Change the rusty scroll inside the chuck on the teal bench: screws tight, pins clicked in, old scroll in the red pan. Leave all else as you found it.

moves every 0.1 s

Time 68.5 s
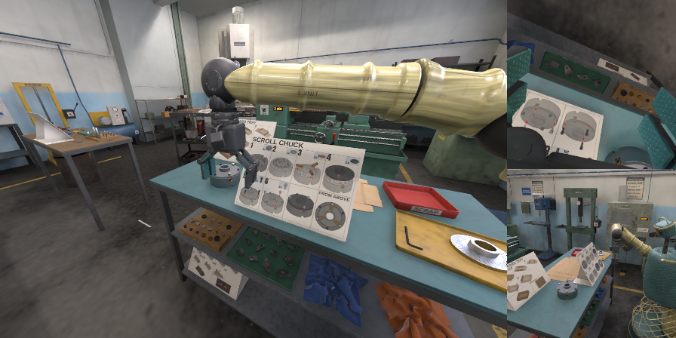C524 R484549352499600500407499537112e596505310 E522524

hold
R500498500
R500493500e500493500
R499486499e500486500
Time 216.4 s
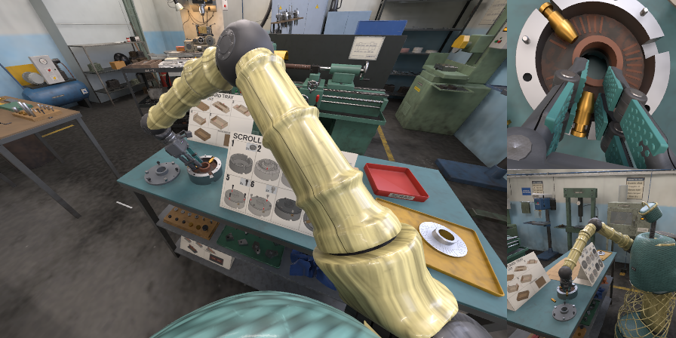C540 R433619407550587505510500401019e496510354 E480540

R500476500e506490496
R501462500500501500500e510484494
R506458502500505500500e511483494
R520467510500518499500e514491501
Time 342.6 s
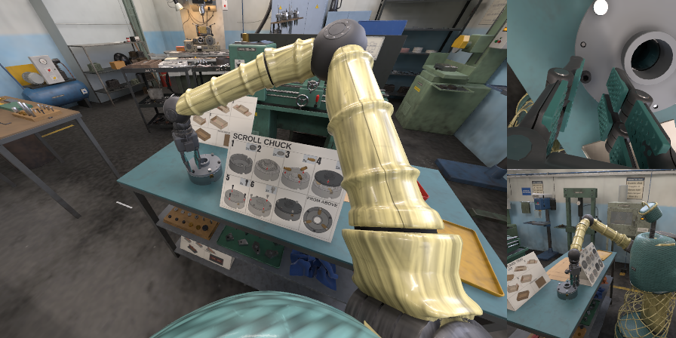C540 R435609393499600501583500556027e546510368 E480540

R497500498e500503502
hold
R500500500500500500500
hold
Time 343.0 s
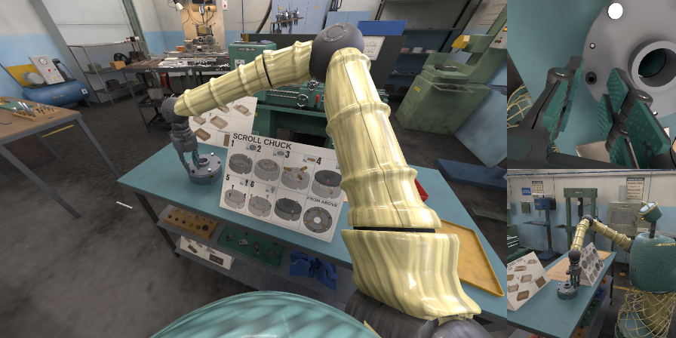C540 R435609392499600501579500561027e546511368 E480540

R500500499500500500493
R500505500
R500510501
R499513501
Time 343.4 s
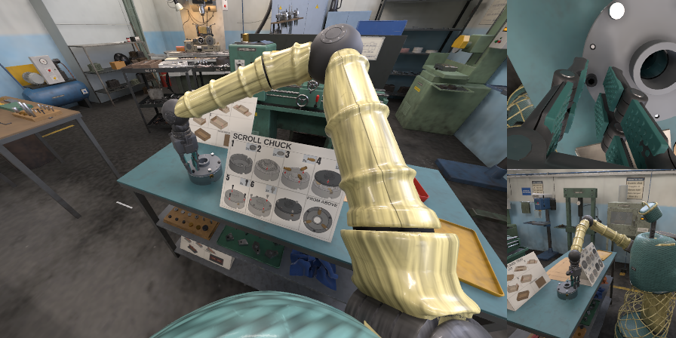C540 R435611392499600501579500561020e546511369 E480540

R499512500
R500508500
R500502500500503500487
R499500500500515500500
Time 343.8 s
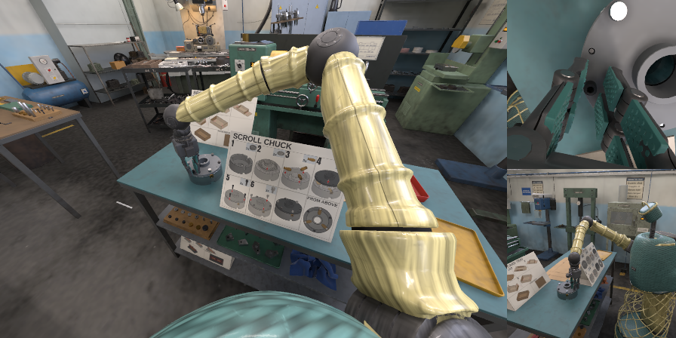C540 R435615393499600501580500560020e545513369 E480540

R499500499500529500500e494490494
R500500500500543501500
R500500500500552501500
R500500500500556500497e484477483
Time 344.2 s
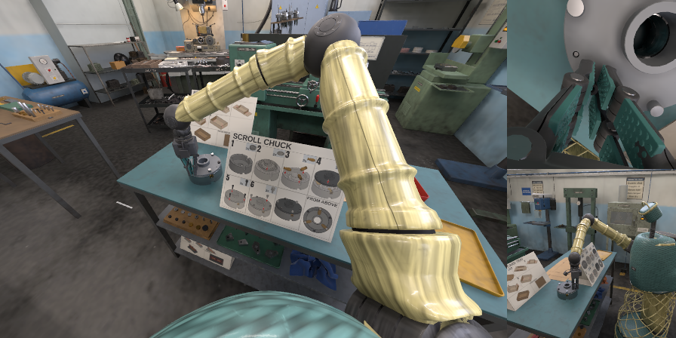C540 R434615392498600501600502505008e541506365 E480540

R500500500499557500500
R500500500499558500500
R500500500500559500500
R500500500500559500500e476476477
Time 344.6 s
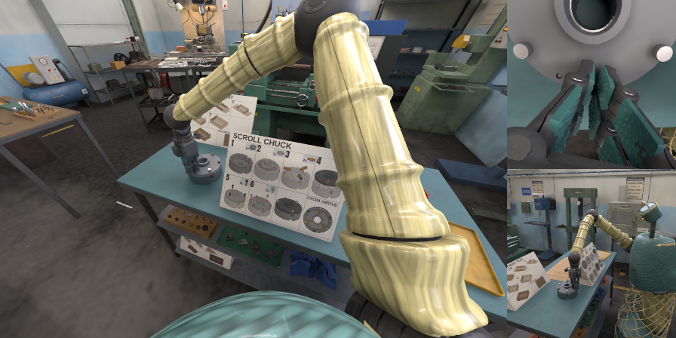C540 R434614392498600501569502427007e532495357 E480540

R500500500499559500500
R500500500499559500500
R500500500500559499500
R500500500500559499500e468482471
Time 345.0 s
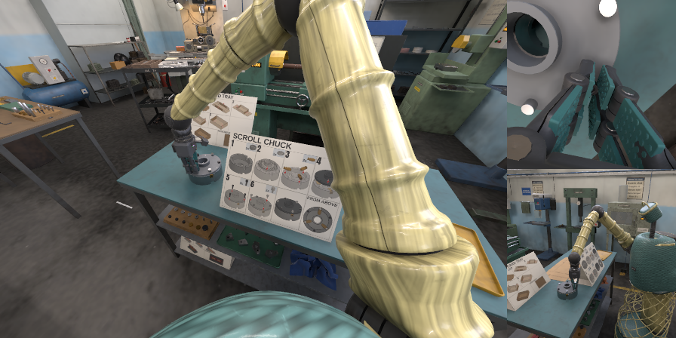C540 R434615392498600501488501401007e521486346 E480540

R500500501500560500500
R500500501499559500500
R500500501499558500500
R500500501500559499500
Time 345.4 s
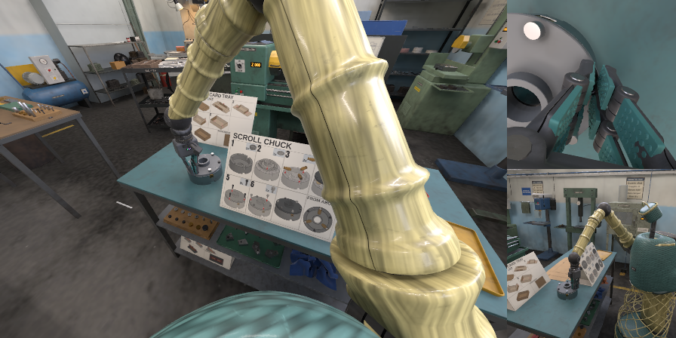C540 R434614392498600500415498447007e508481333 E480540

R501500501500559499500
R501500501500554499500
R501500501500549500500e473499477
R501500501500546500500e485500488
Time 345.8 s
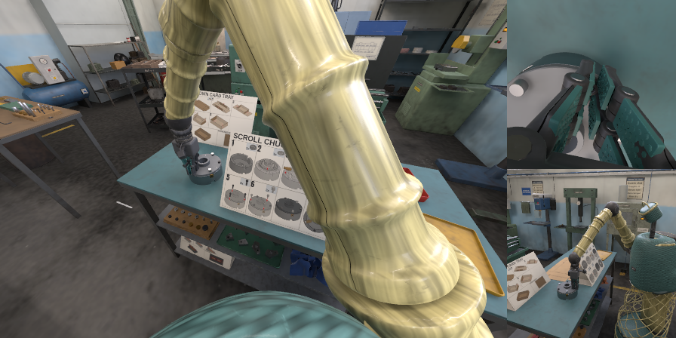C540 R434614392498600501403498526007e494479321 E480540

R501499501500545500500e494500496
R501499502499545500500e498500499
R501499502499545500500e499501500
R501499502500545500500e500500501
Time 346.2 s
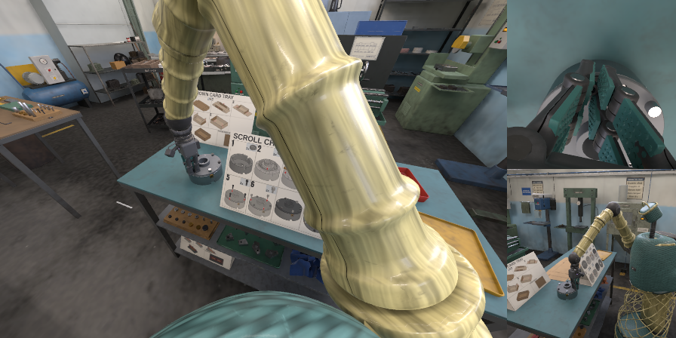C540 R434615392499600501441499581007e492479320 E480540

R501499501500545500500e501500501
R501499501500545500500e501500500
R501499501500545500500e500500499
R501499502500543501500e499500499
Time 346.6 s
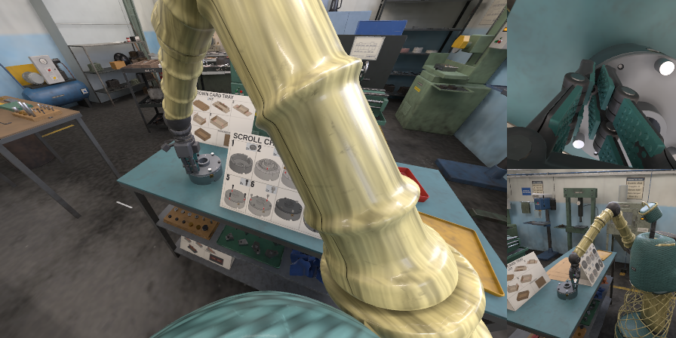C540 R434615392499600501505499600007e491479319 E480540

R501499502500539501500e501500501
R501499501500523500512e508499507
R501499501500494500500
R501499501500468500500
